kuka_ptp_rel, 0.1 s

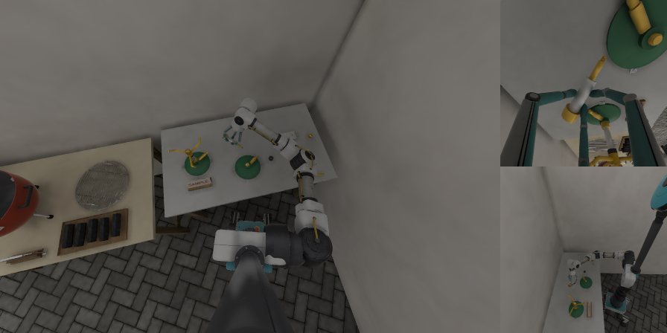R joints 72 9 -65 83 80 -90 -89, 601 157 107, -10 38 -92, -91 34 24, 27, tips 0 -22 199, 16 10 198, -16 10 198. Torso joints 330. Base. Camera 80 1 1029, 36 2 -93, 6 -100 0

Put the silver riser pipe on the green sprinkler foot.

PTP_REL {A1 -0.82, A2 1.09, A3 1.37, A4 1.21, A5 1.05, A6 0.18, A7 3.38}
GRIP(12.4)
